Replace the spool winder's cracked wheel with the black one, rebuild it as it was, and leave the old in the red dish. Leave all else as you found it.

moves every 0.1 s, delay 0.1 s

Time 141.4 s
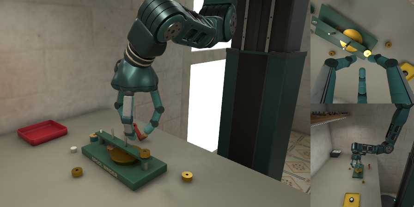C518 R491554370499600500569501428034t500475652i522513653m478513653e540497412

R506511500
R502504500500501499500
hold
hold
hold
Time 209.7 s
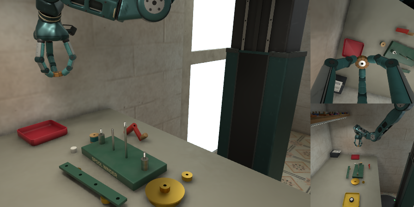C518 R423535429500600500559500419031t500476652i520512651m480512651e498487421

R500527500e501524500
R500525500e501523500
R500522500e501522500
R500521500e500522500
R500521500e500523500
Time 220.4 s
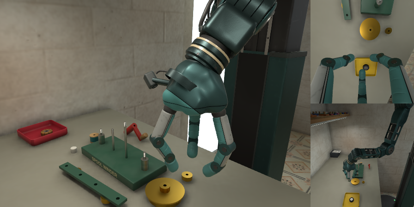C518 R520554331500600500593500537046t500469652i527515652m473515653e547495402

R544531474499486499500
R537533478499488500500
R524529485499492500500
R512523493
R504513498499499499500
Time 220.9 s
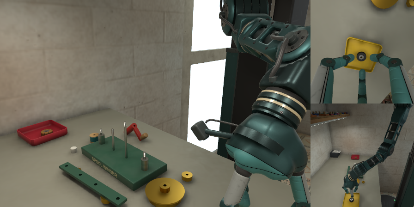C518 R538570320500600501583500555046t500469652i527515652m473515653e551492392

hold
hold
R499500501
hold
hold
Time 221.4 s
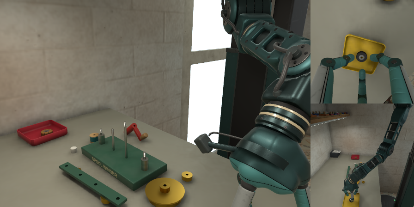C518 R539571320500600500583500556046t500469652i527515652m473515653e551492392

hold
R500505499
R501510498
R501514498
R501516498
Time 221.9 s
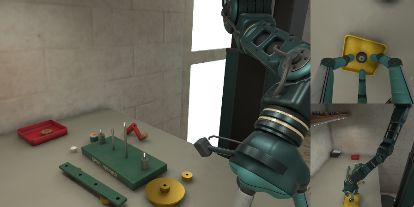C518 R539575320500600500583500556046t500469652i527515652m473515653e551490390

R500516499
R500513500
R500507500
hold
hold
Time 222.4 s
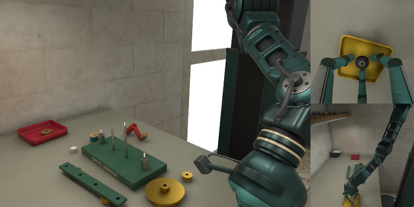C518 R539580319500600500583500556046t500469652i527515652m473515653e552488386

Rt500503500i498499500m503499500
Rt500508500i493496500m505497500
Rt500505500i492495500
Rt500505500i496498500m505497500
Rt500504500i496498500m505497500
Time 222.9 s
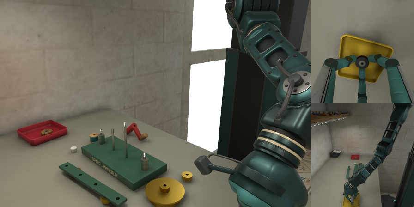C518 R539580319500600500583500556034t500474653i521512653m478513653e552488386

Rt500504499i496497498m505497498
Rt500507496i490494495m509495495
Rm509495495
Rt500507497
hold
hold
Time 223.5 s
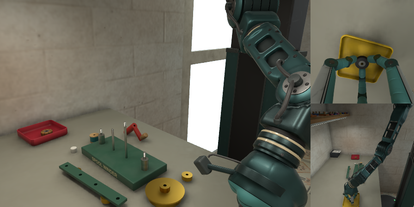C518 R539580319500600500583500556031t500476652i520512652m479512652e552488386

R498492501500501500500
R496483504500502500500
R490477511500504500500
R483475519501507500500
R474476529501512500500
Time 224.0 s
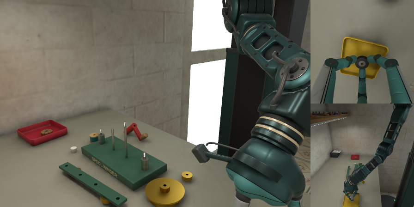C518 R536573322500600500585500552031t500476652i520512652m479512652e550493395

R467477536500515500500t500508497i490494495m510494495
R462479541500517500500t500509497i488493495m512493495
R460480542500518500500t500510496i488492494
R460481543501518501500
R460481543501518501500
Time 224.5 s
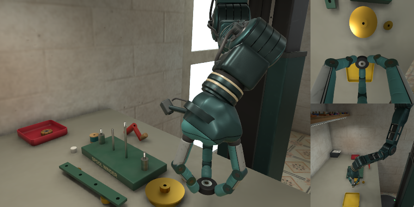C518 R516561344500600500597500523031t500476652i520512652m479512652e547497412

R459481543501518500500m512493494
R459481543500518500500
R460481543500518501500
R460481543501518501500
R459480542501518501500
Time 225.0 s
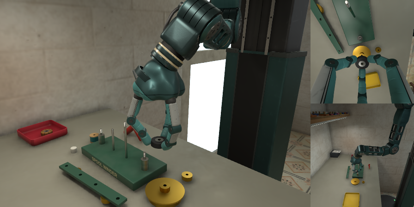C518 R496551366501600499600499492031t500476652i520512652m479512652e547499421

R459481542501518500500
R459482542501518500500
R460484542501517501500
R464493536501515501500
R472504529501512501500
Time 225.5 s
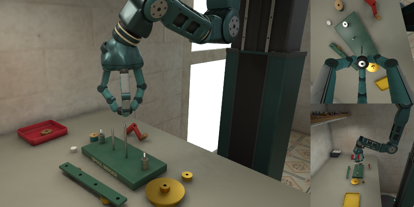C518 R478543385501600500593499464031t500476652i520512652m479512652e543498421

R483520518501508501500
R492531508
R498531501t500508497i489493495m511495496
R500524499500500500500t500509497i488492494m512494495
R500513499i488492494m512494495
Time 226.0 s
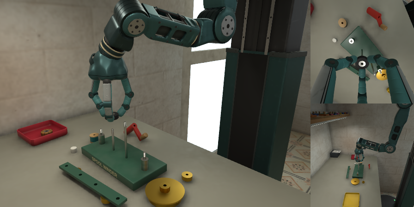C518 R471554392500600500590500456031t500476652i520512652m479512652e541498421

R500505500t500506498i492494497m508496497
Rm508496497
Rm508496497
Ri491494496m509496497
hold
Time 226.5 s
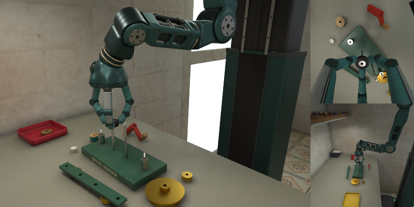C518 R471557392500600500590500456031t500476652i521512652m479512652e542498421

hold
R500503500i491494496m509496497
R500507501i491494496m509496496
R500509501
R500509501i491494496m509496496
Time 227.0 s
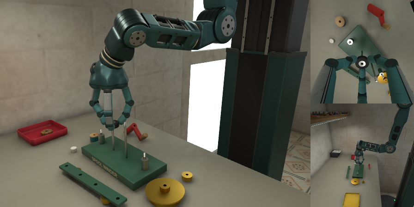C518 R471559392501600500590500456031t500476652i521512652m479512652e542498421

Ri491494496m509497497
R500502500i491494496m509497497
Ri491494496m509497497
Ri491494496m509496497
Ri491494496m509497497
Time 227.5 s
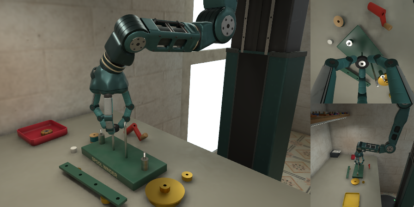C518 R471561392500600500590500456031t500476652i520512652m479512652e541498421

Ri491494496m509497496
R500501500i491494496m509497496
R500506500i491494496m509497496
R500512500i491494496m509497497
R500519500i491494496m509497497
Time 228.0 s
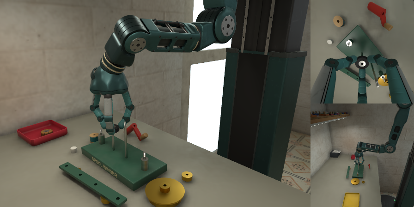C518 R471562392500600500590500456031t500476652i520512652m479512652e541498421

R500523500i491494496m509497497
R500523500i491494496m509497497
R500521500i491494496m509497497
R500517500500500501500i491494496m509497497
R500512500t500505498i493495497m507498497
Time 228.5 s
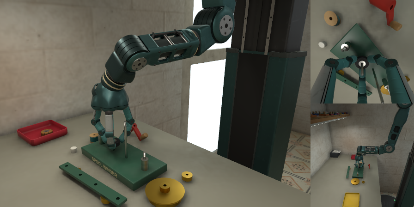C518 R471574392500600500590500456031t500476652i520512652m479512652e539498419

Rt500502499i498498499m502499499
Rt500499500i501500500m499500500
R500500500t500499500i501501500m499501500
Rt500498500i502501500m498501500
Rt500498500i502501500m498501500
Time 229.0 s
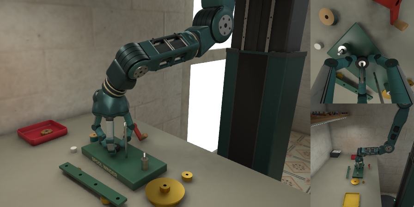C518 R471575392500600500590500456036t500474652i522513652m477513652e539498419

Rt500496500i504502500m497502500
Rt500497500
Ri502501500
R500498500
R500490500
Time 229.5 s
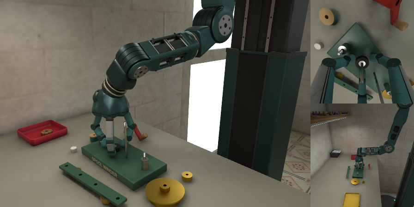C518 R471575392500600500590500456042t500471652i525514652m475515652e539498419

R500479500i501500500
R500463500
R500450500t500499500
R501446499
R503451497500498499500t500502500i498499500m502499500
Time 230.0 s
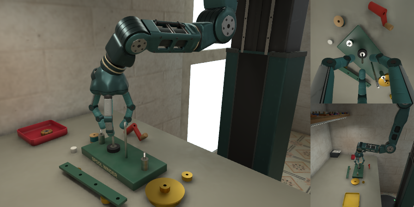C518 R472553392499600500590501456043t500470652i526515652m474515652e542498421

R512466487500494499500t500504500i496498500m504498500
R522482475500489499500
R531498464500484500500t500501500i498499500m502499500
R536508459500481500500t500505499i494496498m506497498
R538514457500480500500t500501500i499499500m501500500
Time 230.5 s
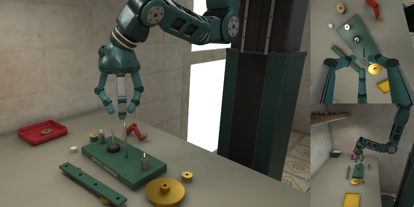C518 R485548376499600500598501479031t500475652i520512652m480512651e545499422

R539516457500481499500t500504499i494497498m506497498
R538518456499481499500t500499501i502501501m498501501
R537521457499481499500
R531529464499483500500
R523535473499488500500
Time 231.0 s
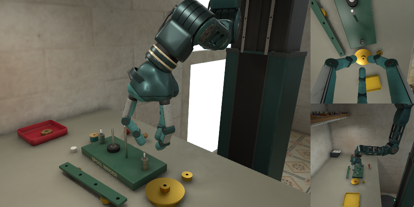C518 R502558357499600501600501509032t500475653i521512652m479512652e547498419

R513533486499494499500
R505526495
R500515500
R499506500
hold
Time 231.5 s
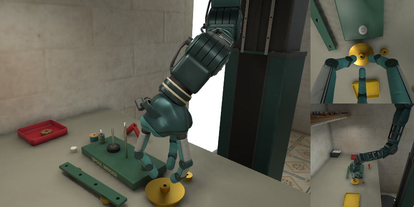C518 R505569353500600500599500514033t500475653i521512652m479512652e546498416

hold
hold
R499505500500499500500
R498510500
R498514500
R499516499
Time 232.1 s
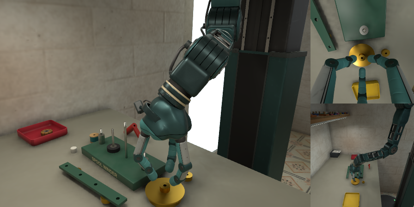C518 R505573353500600500599500515033t500475653i521512652m479512652e546498415

R499515500
R500512500
R500507500
hold
hold
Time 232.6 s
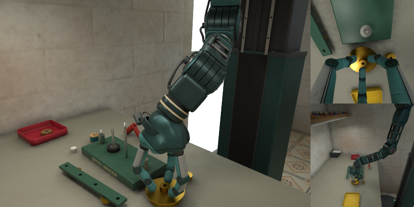C518 R504577353500600500599500515033t500476652i521512652m479512652e545498414

Rt500502500i498499500m502499500
Rt500508500i493496500m507496500
Rt500505498i495497498m505497498
Rt500515494i482490491m518490491
Rt500523487i472484480m528484480
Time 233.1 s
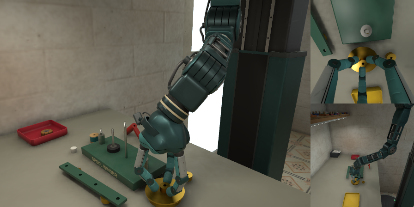C518 R505578353500600500599500515017t500485650i515509650m485508650e545498414

Ri472484481m527484481
Ri474485482m526485482
hold
Ri474485482
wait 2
R500491500
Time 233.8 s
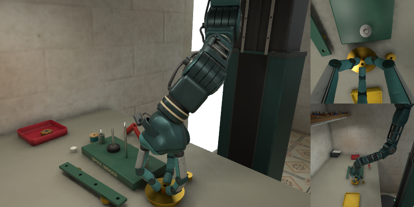C518 R505578353500600500599500515015t500485650i514508650m486508650e545498414

R500481500
R498470501500501501500t500521488i473484480m528484480
R497462503500502501500t500522487i472484479m528484479
R493461509500504500500
R487463517500507500500
